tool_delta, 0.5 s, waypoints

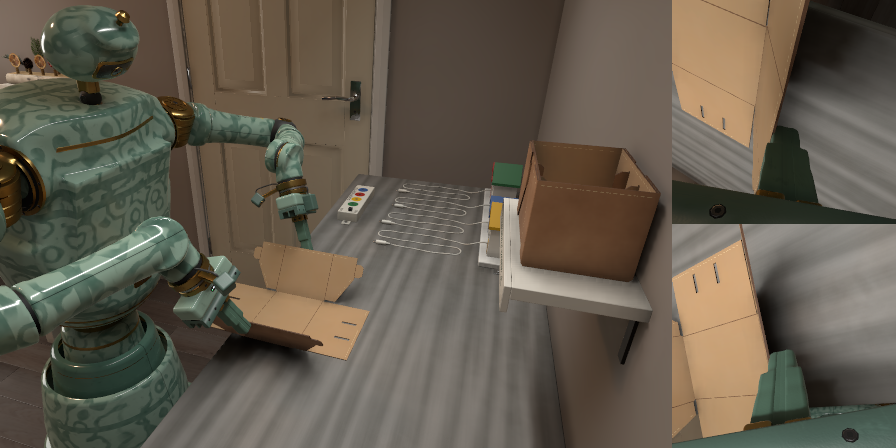R -158 520 664, 47 86 19, -30 36 -88, 0. L -61 521 946, 25 86 -44, 30 36 88, 0. Base. Camera 606, 0 44 90, 100 -1 0

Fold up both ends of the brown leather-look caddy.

R494433524500464500500 L507432525501537500500 B500500500
